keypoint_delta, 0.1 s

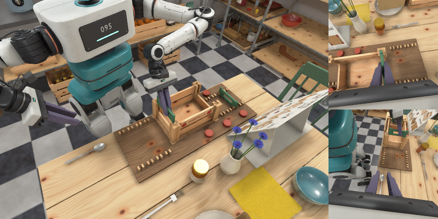R -325 560 422, 49 82 30, 52 0 -86, 27. L 23 642 523, 22 91 -36, -85 0 -52, 8. Base. Camera 801, 1 77 64, 100 -1 0

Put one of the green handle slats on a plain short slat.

L500521500507500504493500496 B500500500
